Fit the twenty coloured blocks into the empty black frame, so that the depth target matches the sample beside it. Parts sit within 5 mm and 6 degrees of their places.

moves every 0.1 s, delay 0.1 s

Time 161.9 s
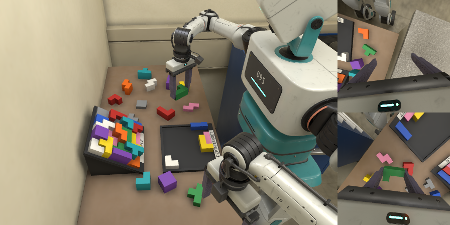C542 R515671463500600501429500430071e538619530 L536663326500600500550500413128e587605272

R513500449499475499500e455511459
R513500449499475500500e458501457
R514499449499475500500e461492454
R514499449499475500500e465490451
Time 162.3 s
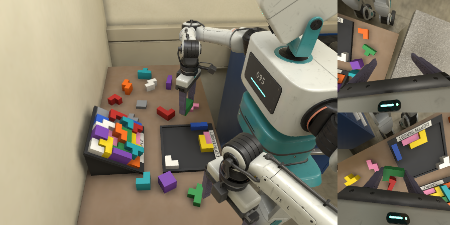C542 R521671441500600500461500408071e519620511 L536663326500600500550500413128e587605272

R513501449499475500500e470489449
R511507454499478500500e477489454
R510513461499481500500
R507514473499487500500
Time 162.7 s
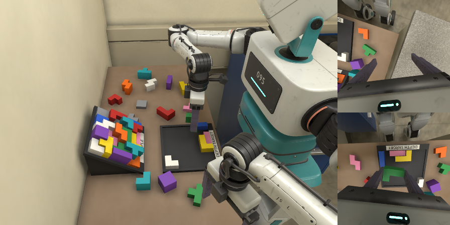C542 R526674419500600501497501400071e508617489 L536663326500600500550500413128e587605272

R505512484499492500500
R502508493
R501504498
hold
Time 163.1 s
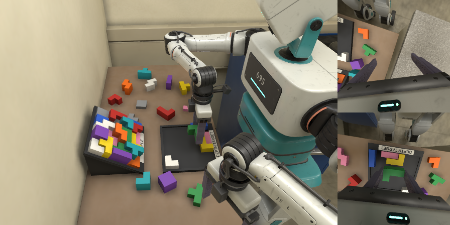C542 R528678413500600500507500400071e507619485 L536663326500600500550500413128e587605272

hold
hold
R500508501
R500516500
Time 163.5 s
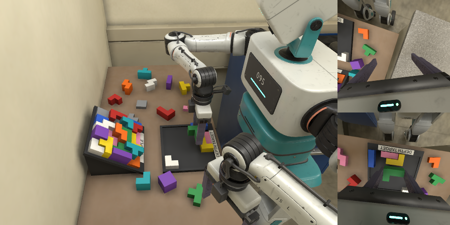C542 R528681413500600500507500400071e507620485 L536663326500600500550500413128e587605272

R500515500
R500511500
R499509500
R500509500
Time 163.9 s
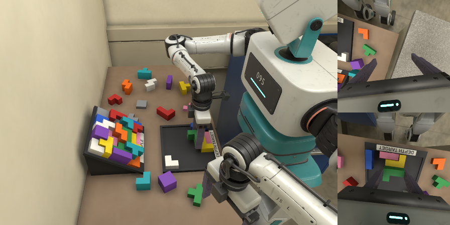C542 R528685413500600500507500400071e508623485 L536663326500600500550500413128e587605272

R500510500
R500510500
R500507500
R500504500
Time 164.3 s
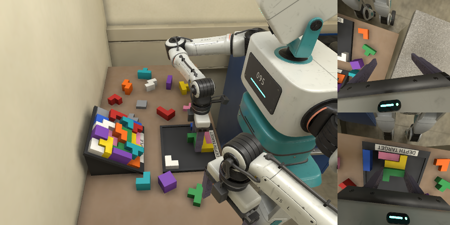C542 R528689413500600500507500400071e508625486 L536663326500600500550500413128e587605272

R500502500
hold
hold
R500501500500500500514
R500501500500500500509
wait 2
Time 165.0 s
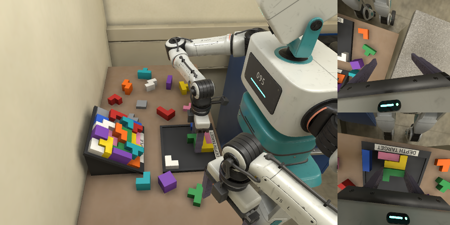C542 R528690413500600500507500400071e508626485 L536663326500600500550500413128e587605272

hold
R500500500
R500493500
R500482500
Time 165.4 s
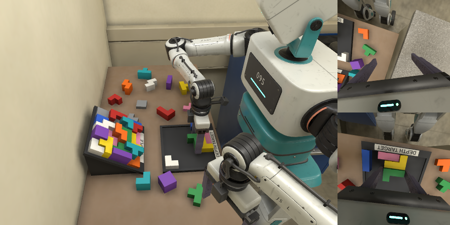C542 R528689413500600500507500400080e508625486 L536663326500600500550500413128e587605272

R498472502
R495466505500501500500
R486470511500502500500
R475482520500504500500
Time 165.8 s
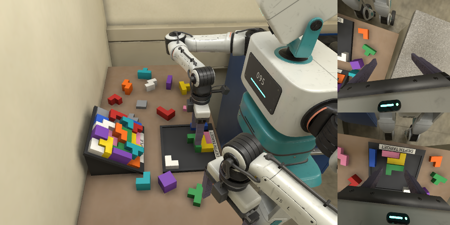C542 R525676416499600500506500400080e508618488 L536663326500600500550500413128e587605272

R467492526500505499495
R461497528500506500500e513494533
R459500528500506500490e513494528
R459501527501506500500
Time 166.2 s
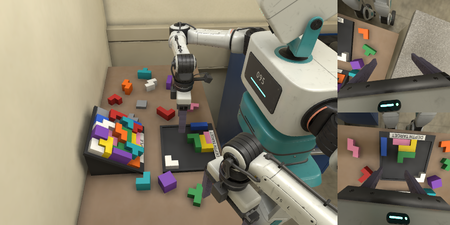C542 R508674428500600499497499400078e513616503 L536663326500600500550500413128e587605272

R458501526501506500486
R457500524500506501500
R457500523500506501500
R456500521501506501500
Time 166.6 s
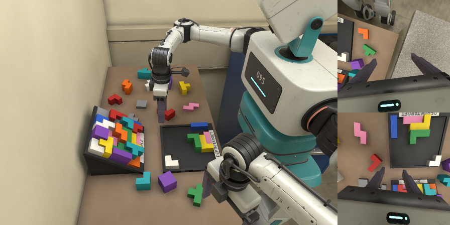C542 R489674439501600499488499401064e517615508 L536663326500600500550500413128e587605272

R455500519501506501500
R454500518500505501500
R453499516500505501497
R453499515500506501497e491493486
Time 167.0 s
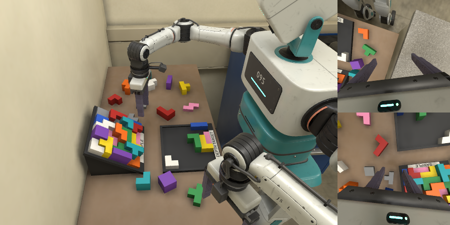C542 R469674447501600500479500402064e515615506 L536663326500600500550500413128e587605272

R452500513501506501500
R451500511501506501500
R454505509500506501500
R458512507500505502500
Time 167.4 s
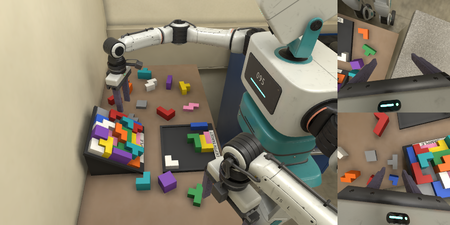C542 R448675452502600500470500405061e509613494 L536663326500600500550500413128e587605272

R467516504501504502500
R478516502
R487511500500501502500
R495505500
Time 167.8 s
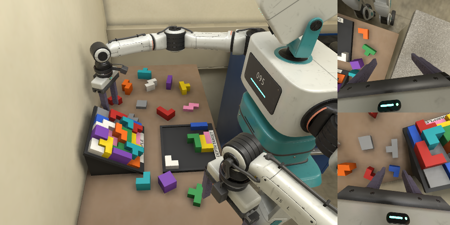C542 R438681454501600500466500406061e506614484 L536663326500600500550500413128e587605272

hold
hold
hold
R499509499
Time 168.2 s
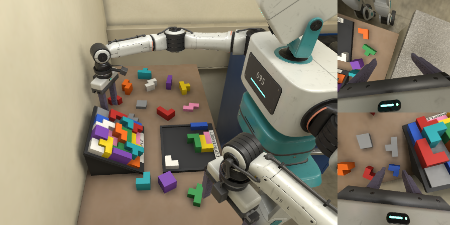C542 R437681454500600500466500406061e506615484 L536663326500600500550500413128e587605272

R499518499
R499524500
R499524500
R500519499
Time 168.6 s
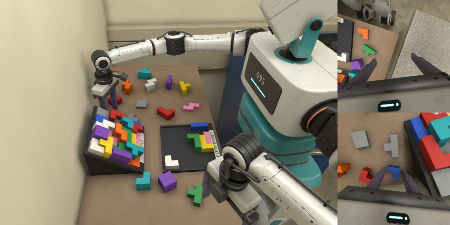C542 R437691454500600500466500406061e507619483 L536663326500600500550500413128e587605272

R500512499
hold
R499501500
R500500500500500500477
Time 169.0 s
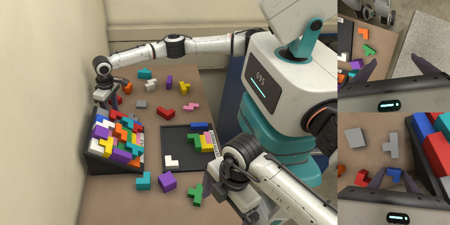C542 R437694454500600500466500406061e507621482 L536663326500600500550500413128e587605272

R500500500
hold
hold
hold
hold
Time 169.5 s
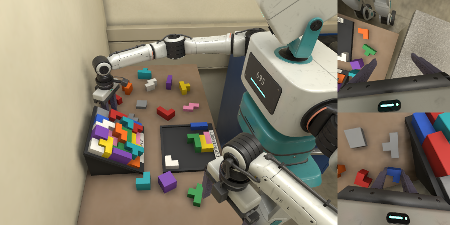C542 R437694454500600500466500406047e507621482 L536663326500600500550500413128e587605272

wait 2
R501488500500499500500
R503477501500497500500e499485508
R509472502500490500500e502484517
R517475503500481500500
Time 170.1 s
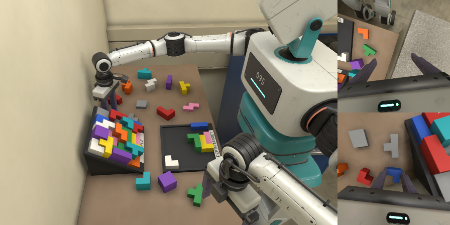C542 R438687454500600500470500404047e507616486 L536663326500600500550500413128e587605272

R523486503500474499500
R526495503500469499500
R527499502500467499500
R527500501500467499500
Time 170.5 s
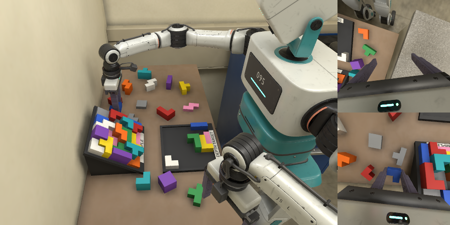C542 R448682455499600500512500401047e511616499 L536663326500600500550500413128e587605272

R527501499500467499500
R526501498500467499500
R525500497500467499500e508498514
R524500496500467499500e507496512
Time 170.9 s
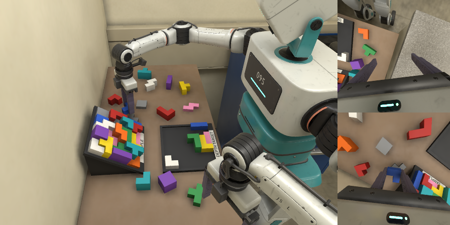C542 R460682455499600500560500420047e516616507 L536663326500600500550500413128e587605272

R523500495500467500500
R522500493500467500500
R521500492500467499500
R521500491500467499500
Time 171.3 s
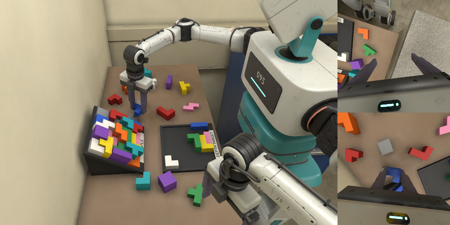C542 R470682452499600500592501460047e518616511 L536663326500600500550500413128e587605272

R521500490500467499500
R520500488500467500500
R519500486500466500500e499498499
R518500486500466499500e498497498
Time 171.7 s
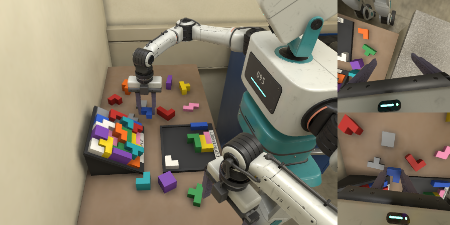C542 R479682447499600500599501511047e519616511 L536663326500600500550500413128e587605272

R517499485500467499500e497499496
R517499483500467500500e496501494
R516500482500467500500e495499493
R516500481500467499500
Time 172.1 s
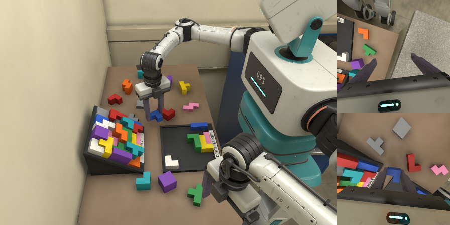C542 R487682440500600500581500559047e517616509 L536663326500600500550500413128e587605272

R515500479499467499500
R514500478499467500500
R513500477500467500500
R513500476500468500500
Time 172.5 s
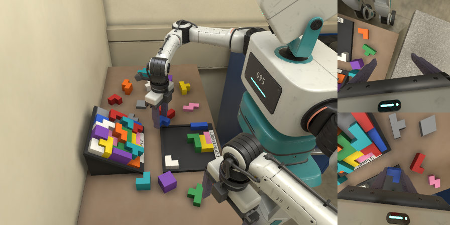C542 R494682431500600500541500591047e513616502 L536663326500600500550500413128e587605272

R511502477499471500500
R509505480499475500500
R506507486500482500500
R503507491500489500500
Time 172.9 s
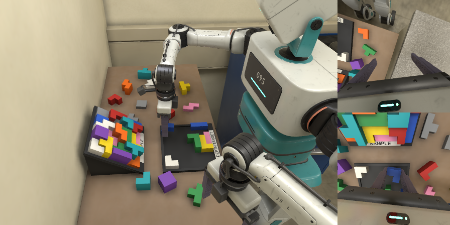C542 R499684421500600500497500600047e510617495 L536663326500600500550500413128e587605272

R501505496
R501504499
R500502500500500500500e500498501
Re500497501
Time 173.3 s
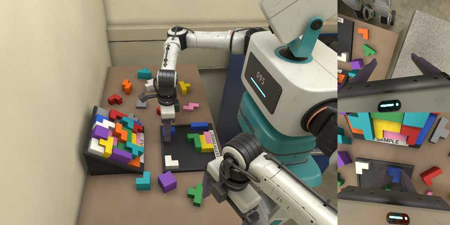C542 R499685420500600500493500600047e510618494 L536663326500600500550500413128e587605272

hold
R500500500
R500501500
R500508500
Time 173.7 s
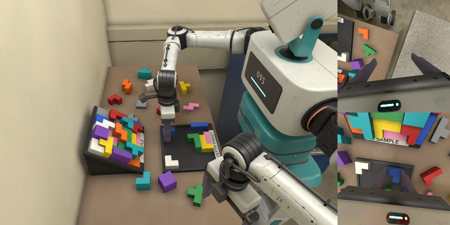C542 R499685420500600500493500600047e510618494 L536663326500600500550500413128e587605272

R500516500
R500515500
R500510500
R500506500
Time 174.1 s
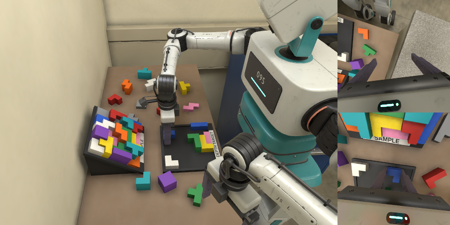C542 R499691420500600500493500600047e510621494 L536663326500600500550500413128e587605272

R500504500
hold
hold
R500501500500500500514
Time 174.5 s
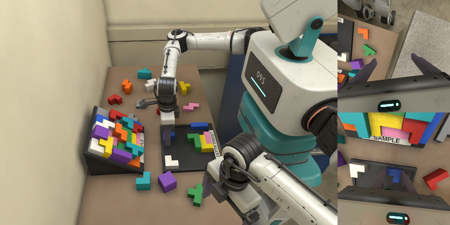C542 R499692420500600500493500600047e510621494 L536663326500600500550500413128e587605272

R500501500500500500509
hold
hold
hold
hold
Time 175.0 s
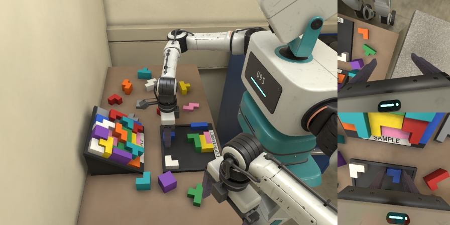C542 R499693420500600500493500600056e510621494 L536663326500600500550500413128e587605272

R500497501
R500488501
R499477501
R493466505500501500500
R486459510500502500500
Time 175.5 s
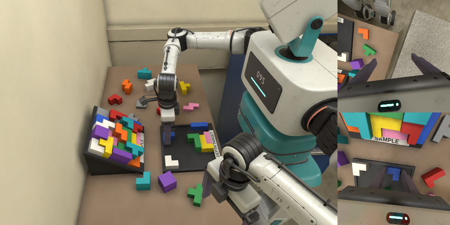C542 R497683421500600500494500600056e510617495 L536663326500600500550500413128e587605272

R478461518500503499500
R471468524500504499503
R467481526500504500500e505486513
R466493526501504500505e505491511
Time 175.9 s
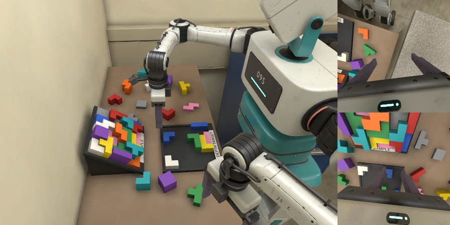C542 R487669429500600499498501600056e512610501 L536663326500600500550500413128e587605272

R466499526501505500500e504497508
R466501526500505501500e504501507
R466503527500505501500
R467507527500505501500
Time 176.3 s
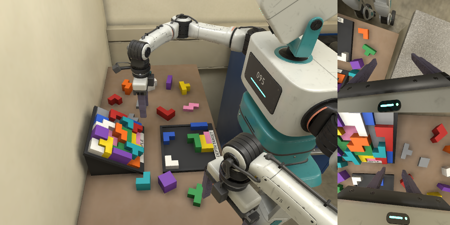C542 R470669442501600500507500600061e513609503 L536663326500600500550500413128e587605272

R469518524501504501500
R474528520501503501500
R482526514500502501500
R489518508500502501500
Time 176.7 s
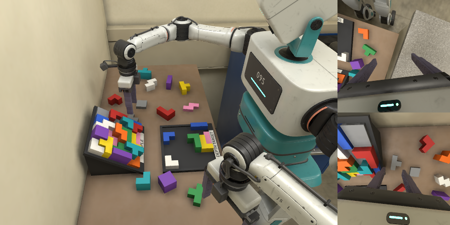C542 R460678451501600500511500599061e513613503 L536663326500600500550500413128e587605272

R495508503
hold
R500500500
hold
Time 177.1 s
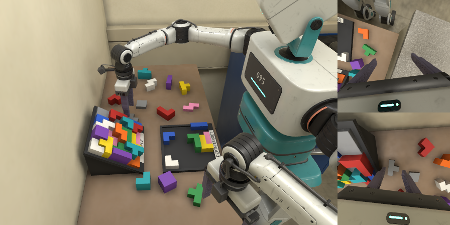C542 R458681452500600500513500599061e513614503 L536663326500600500550500413128e587605272

R500502500
R500509500
R500517500
R500523500500499500500
